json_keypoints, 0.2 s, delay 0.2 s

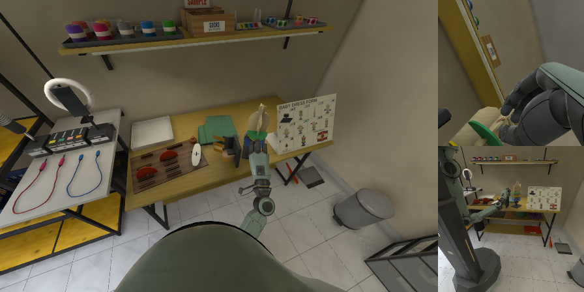R 532 -277 1028, 92 -38 -14, 23 21 95, 13, tips 19 40 148, 31 72 150, 8 72 149, -13 49 80. Base. Head -11 48. Camera 108 -15 1543, 66 -13 -74, -19 -98 0
{"arm": {"points": [421.8, -231.2, 1044.1, 527.9, -280.2, 1011.8, 535.5, -273.2, 1043.5], "thumb": [18.8, 39.8, 148.4], "index": [31.0, 72.3, 149.6], "middle": [7.9, 72.2, 149.4], "ring": [-13.5, 48.7, 79.6]}, "base": [0.0, 0.0, 0.000], "head": [-0.191, 0.835]}

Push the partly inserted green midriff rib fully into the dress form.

{"arm": {"points": [434.4, -220.2, 1071.9, 531.0, -274.7, 1023.3, 545.0, -265.8, 1052.7], "thumb": [18.3, 39.1, 148.5], "index": [30.5, 72.3, 149.6], "ring": [-13.5, 48.7, 79.7]}}
